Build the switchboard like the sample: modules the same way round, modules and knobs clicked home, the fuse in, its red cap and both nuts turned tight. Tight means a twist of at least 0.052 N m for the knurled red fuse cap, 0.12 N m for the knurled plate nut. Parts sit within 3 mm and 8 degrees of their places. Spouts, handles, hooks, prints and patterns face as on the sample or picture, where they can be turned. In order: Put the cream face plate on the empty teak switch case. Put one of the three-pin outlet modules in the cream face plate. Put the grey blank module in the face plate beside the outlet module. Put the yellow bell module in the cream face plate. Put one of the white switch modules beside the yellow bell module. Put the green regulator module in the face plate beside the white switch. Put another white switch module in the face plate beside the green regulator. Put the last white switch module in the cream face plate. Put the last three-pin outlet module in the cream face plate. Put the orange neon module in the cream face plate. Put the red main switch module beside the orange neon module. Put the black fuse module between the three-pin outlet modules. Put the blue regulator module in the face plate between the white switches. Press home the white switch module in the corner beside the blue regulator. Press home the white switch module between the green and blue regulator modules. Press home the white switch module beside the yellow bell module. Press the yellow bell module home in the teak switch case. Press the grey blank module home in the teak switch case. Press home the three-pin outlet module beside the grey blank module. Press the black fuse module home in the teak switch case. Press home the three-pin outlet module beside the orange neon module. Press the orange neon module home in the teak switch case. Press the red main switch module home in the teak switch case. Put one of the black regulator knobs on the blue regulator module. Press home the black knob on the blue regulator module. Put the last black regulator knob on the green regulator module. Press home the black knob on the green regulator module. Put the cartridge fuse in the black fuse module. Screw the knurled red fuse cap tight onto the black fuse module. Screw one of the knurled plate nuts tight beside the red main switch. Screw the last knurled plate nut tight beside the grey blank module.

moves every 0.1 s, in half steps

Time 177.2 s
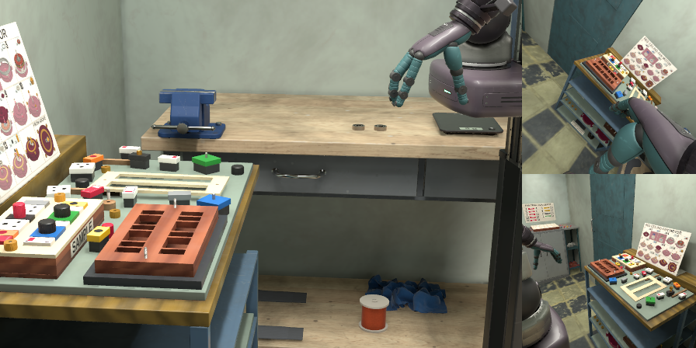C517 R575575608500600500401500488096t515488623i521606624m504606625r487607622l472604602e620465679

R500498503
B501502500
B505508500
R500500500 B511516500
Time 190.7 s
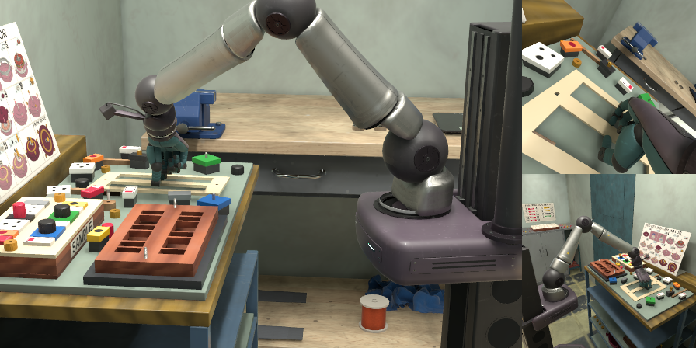C517 R448634665498600493509507599010t518529606i518564608m506544567r490540559l479540554e512535595

Rm500500497r500501498l500501498
R501496501
R500492500503500500500
R500488500m500501498r499501499l500501499
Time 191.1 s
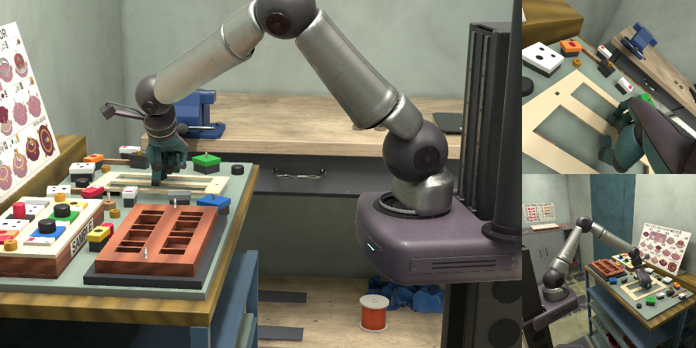C517 R448634665498600493509507599010t518529606i518564608m506544564r490541558l479541552e512535595

R501482499504500498500
R503476500504500498500
R503472500506500500500r500501499
R503468500506500500500
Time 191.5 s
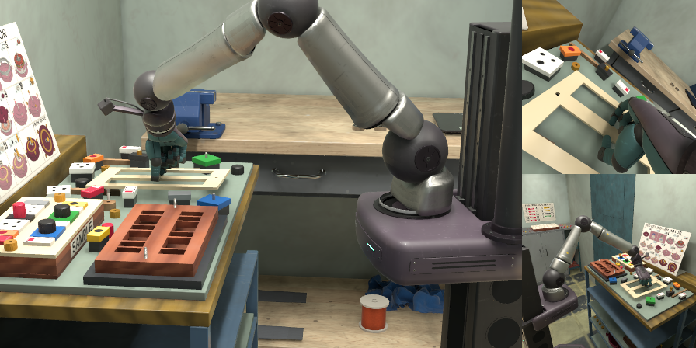C517 R448630665499600496509504599010t518529607i518564608m506545563r490542557l478541551e513535594

R503466500506500500500
R501466501507500498500
R501470496504498498500
R502474489504494498500
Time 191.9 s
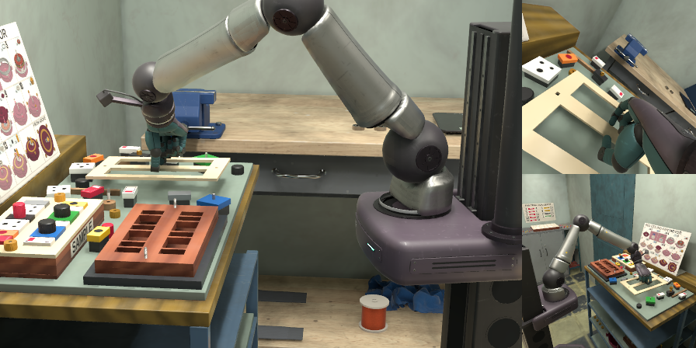C517 R449625664500600499509501600010t518529607i518564608m506545563r490542556l478541551e515533592

R504470474501486499500
R508460456500478500500
R510454436500466500500
R511454419500458500500
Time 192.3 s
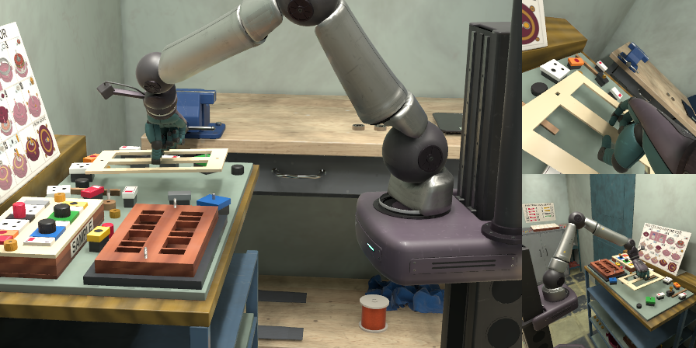C517 R449619658500600500497500600010t518529607i518564608m506545563r490542556l478541551e522528590

R514464407500452500500
R515476400500448500500
R515488397500446500500
R515494394499444499500
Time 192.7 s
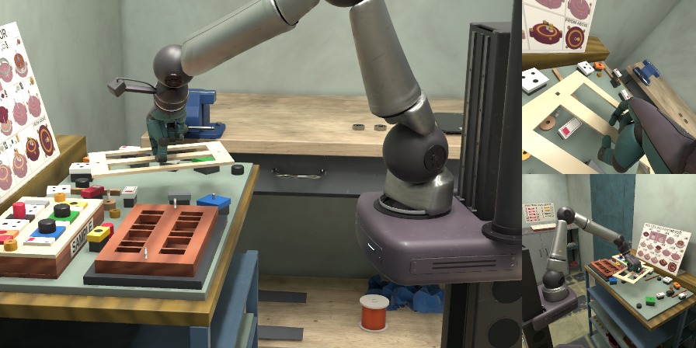C517 R451614641500600500468500595010t518529607i518564608m506545563r490542556l478541551e536521588

R515498394497444500500
R516498396497446500500
R516498396499446501500
R515498394500446500500
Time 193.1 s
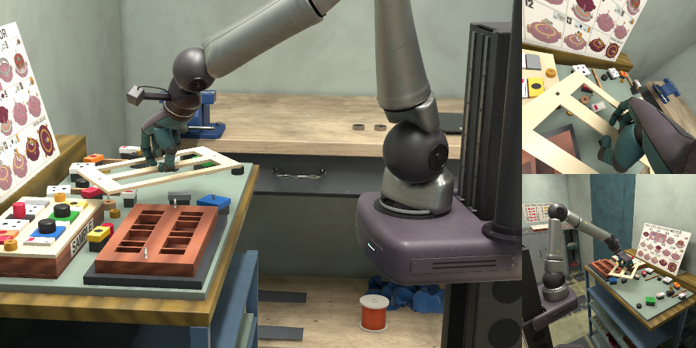C517 R453614623500600499439500579010t518529607i518564608m506545563r490542556l478541551e547516591

R513498396500446500500
R513500396500446500500
R515500397500446500500
R516498396497444500500
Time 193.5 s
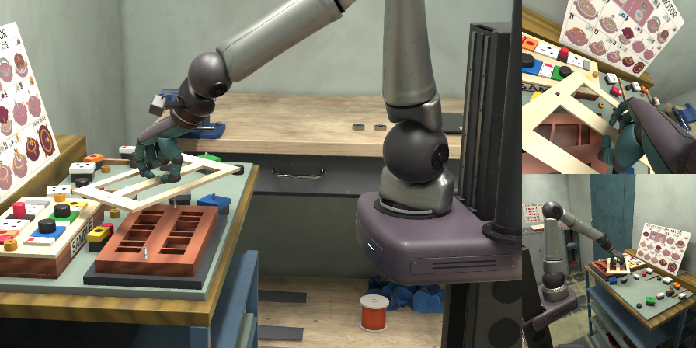C517 R455614605500600500417500556010t518529607i518564608m506545563r490542556l478541551e554514593

R517500397497444500500
R516502399497446500500
R514508404500450500500
R511516416500456500500t499505498r500501499
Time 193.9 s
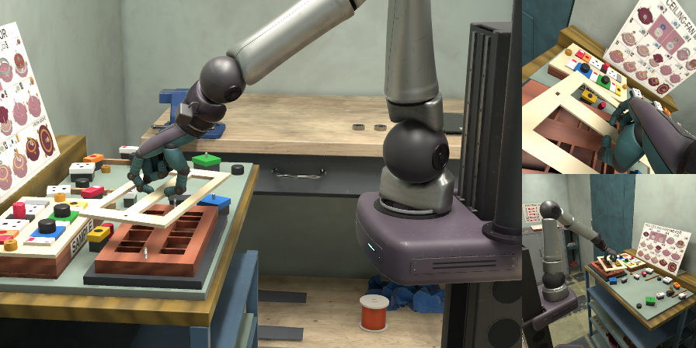C517 R458615587501600500404501527010t518529607i518564608m506545563r490542556l478541551e557513596

R509520433500466500500
R508520456497476500500
R506512473497486500500
hold
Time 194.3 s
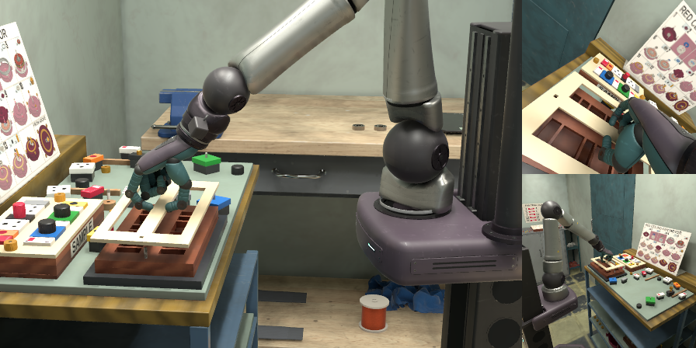C517 R459618578501600499401501510010t518529607i518564608m506545563r490543556l478541551e556514595

R503502497500496500500
hold
hold
hold
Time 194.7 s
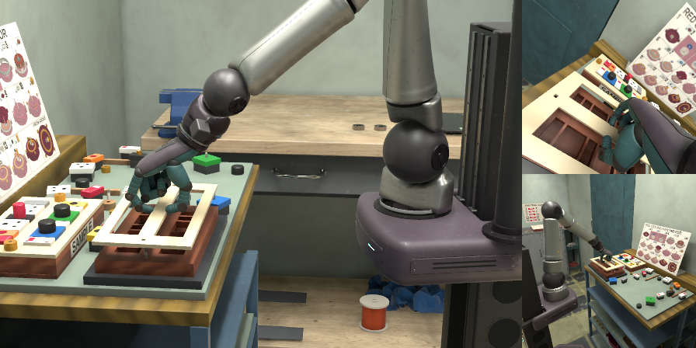C517 R459619577501600500400501509010t518529607i518564608m506545563r490543556l478541551e555514595

hold
hold
hold
hold
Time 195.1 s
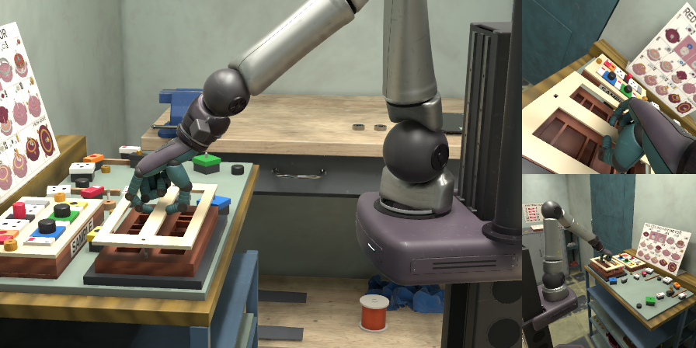C517 R459619577501600500400501509010t518529607i518564608m506545563r490543556l478541551e555514595

R502502504497500500500
R503506506494500500500
R505510507493500499500
R505510507493498499500
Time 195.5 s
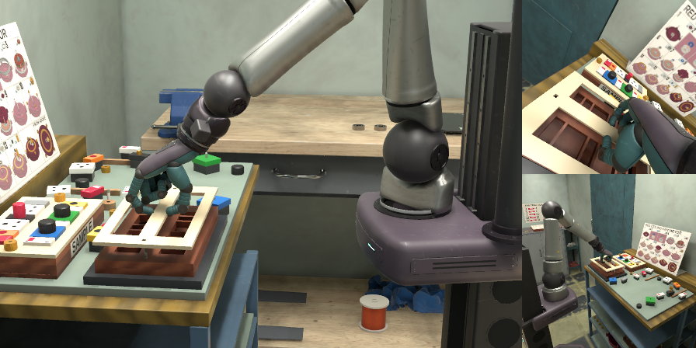C517 R459620577501600497400501509010t518529607i518564608m506545563r490543556l478541551e555514595

R503510506
R503508503
R501508501
R501508501
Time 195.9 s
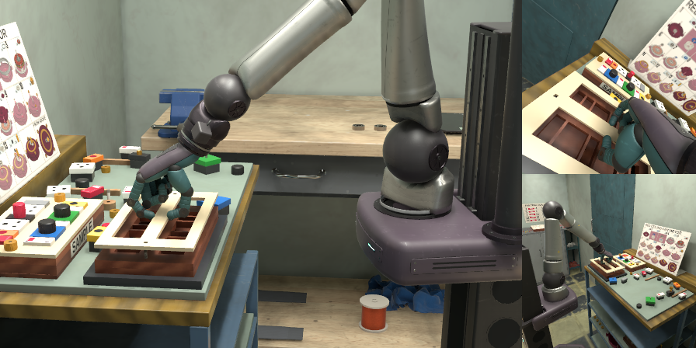C517 R459622578501600495400502508010t518529607i518564608m506545563r490543556l478541551e554514596

R501512501
R503514503
R503516503
R503516503
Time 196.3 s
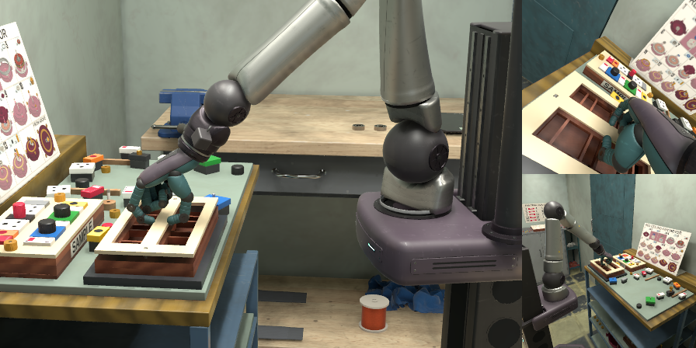C517 R459624578501600495400502508010t518529607i518564608m506545563r490543556l478541551e552514594

R501514501
hold
R501502501
hold
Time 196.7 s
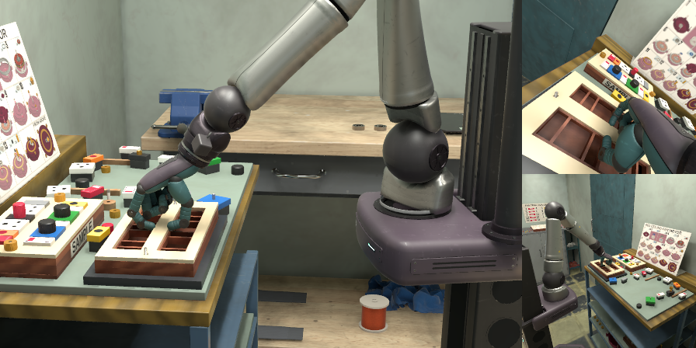C517 R460627578501600495400502508010t518529607i518564608m506545563r490543556l478541551e551515593

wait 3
Rt500503499i501496499
Rt500500499i500499500
Rt500498500i500502500
Rt499495501i499505499
Rt499492501i499509499m500499503r500499502l500499501
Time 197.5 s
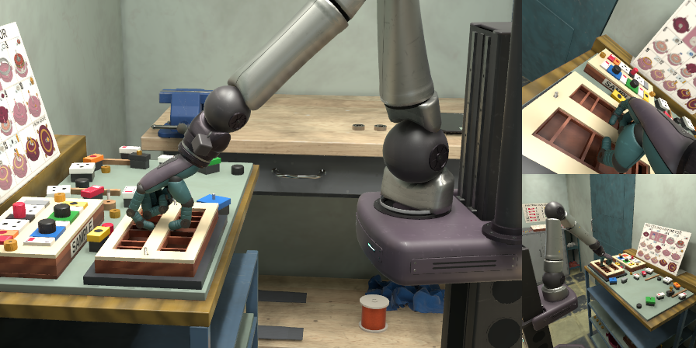C517 R460626578501600495400502508015t517526607i517567608m506545563r490543556l478541551e551515593

Rt499495500i499506500m500499506r500497503l501497503
Rt500498499r500498506l500498505
Rm500500506r500499504
Rm500500506l500500502
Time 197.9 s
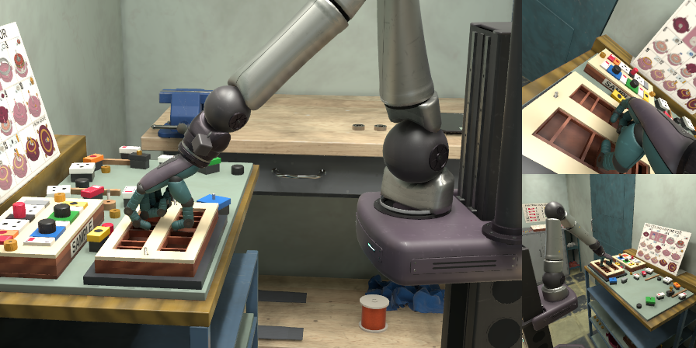C517 R460626578501600495400502508021t517522607i517572608m506543570r490540561l478539556e551515593

Rr500500502l501500502
hold
Rm500500501r500500502
Rr500500502l500500502
Rr500500502
R501490501r500500502l500500502
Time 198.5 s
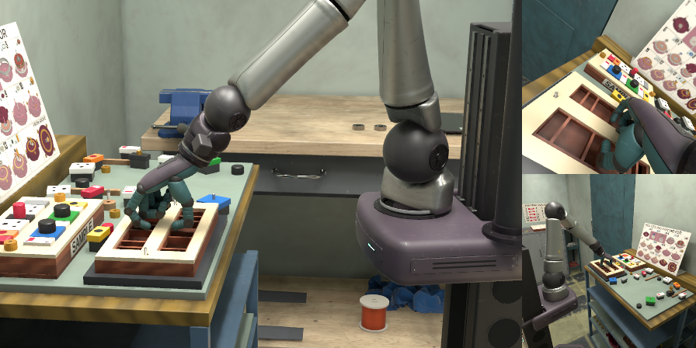C517 R460626578501600495400502508021t517522607i517572608m506543574r490540564l478539558e551515593

R501480501r500500502
R500466503
R502454504
R503448503
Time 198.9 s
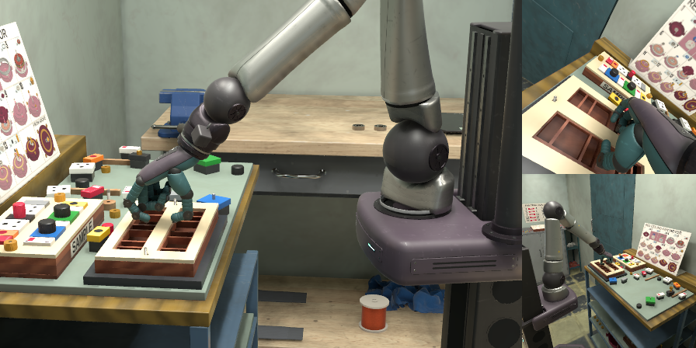C517 R459622578501600495400502508021t517522607i517572608m506543574r490540566l478539560e554514596

R503452503
R501466501
R501482501
hold
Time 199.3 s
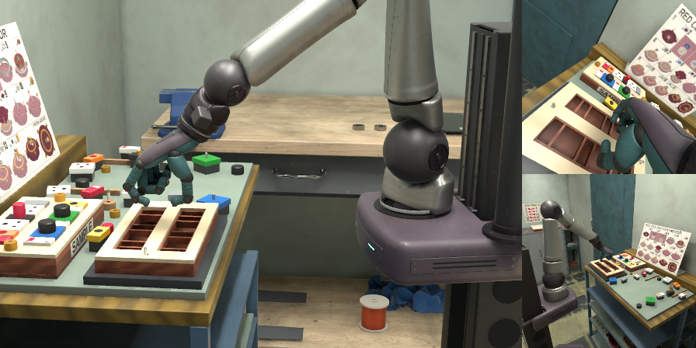C517 R459616578501600495400502508021t517522607i517572608m506543574r490540566l478539560e557513599

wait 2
Rt500500501i500501502
Rt501495508i499508510
Rt502483516i498520516
Rt500472516i499527513
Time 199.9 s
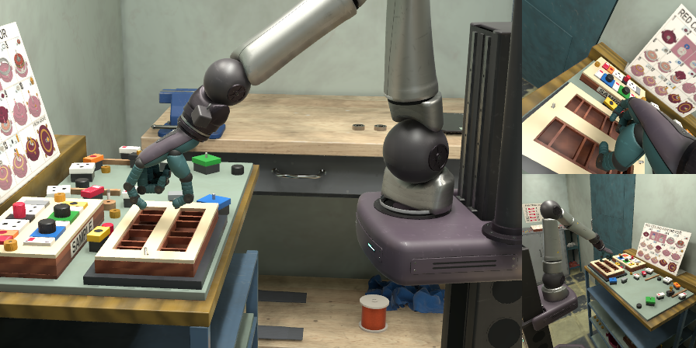C517 R459615578501600495400502508031t518516615i515582619m506543574r490540566l478539560e557513599

Rt499472508i500521506
Rt497483501i501512500
Rt498492498i501505499
hold
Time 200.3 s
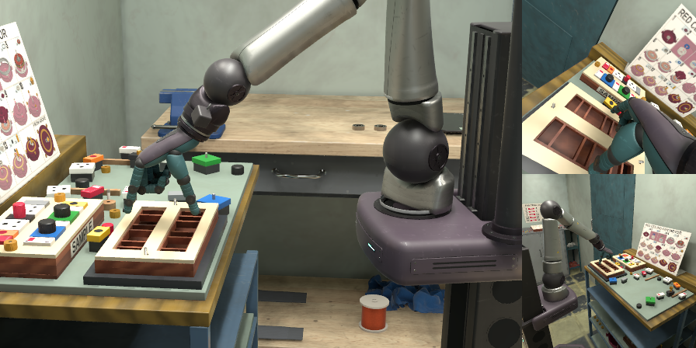C517 R459615578501600495400502508071t516488623i516605624m506543574r490540566l478539560e557513599

hold
R496498513i500501500
R489498527t499505501i499495501
R474498552500498500500t499512501i499489501
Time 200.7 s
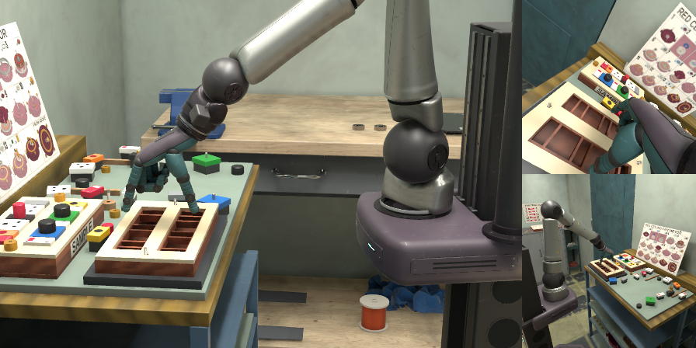C517 R458615580501600495400502508067t515490624i515602625m506543574r490540566l478539560e557513599

R463498574t500513501i500485501
R451498596501496501500t500513500i500487500
R445500609501496501500t500512500i500489500
R441500616501496501500t500506500i500494500
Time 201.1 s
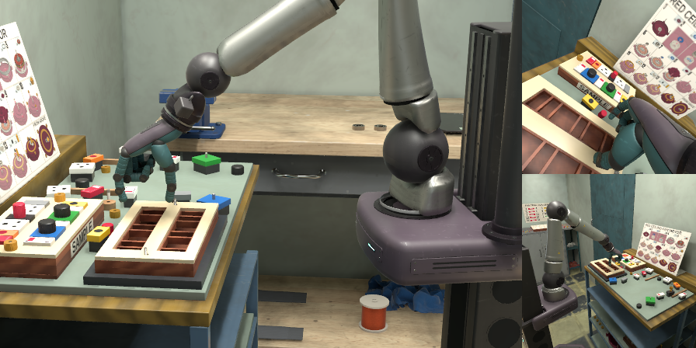C517 R450615596501600496400502506042t515507624i515585625m506543574r490540566l478539560e551514602

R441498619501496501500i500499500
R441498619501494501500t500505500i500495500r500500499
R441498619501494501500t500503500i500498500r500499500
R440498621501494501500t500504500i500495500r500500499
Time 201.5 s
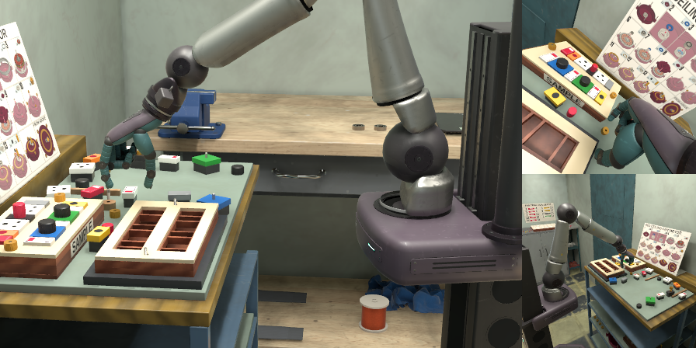C517 R439615616501600497400502503037t515511624i515581625m506543574r490540566l478539560e542516610

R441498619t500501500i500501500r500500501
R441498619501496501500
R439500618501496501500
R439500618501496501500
